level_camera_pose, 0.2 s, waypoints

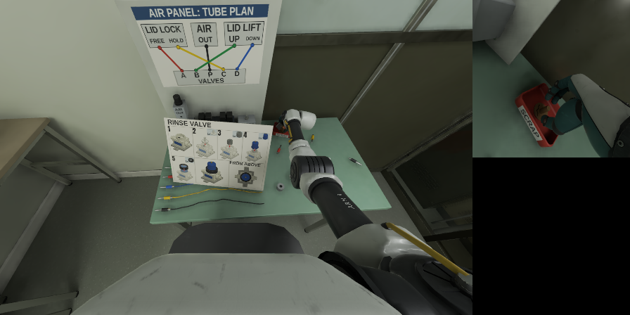R 267 644 641, 8 98 20, -24 -17 96, 29, tips 15 24 124, 25 68 125, 6 69 125, -10 41 58, -22 41 53. Base. Camera 1533, 0 83 56, 100 0 0
R567661410508598520476483596029t500500500i500500500m500500500r500500500l500500500 B500500500

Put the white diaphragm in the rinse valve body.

R567655410508598519475483595033t500499500i499503500m500503500r500500504l501498505
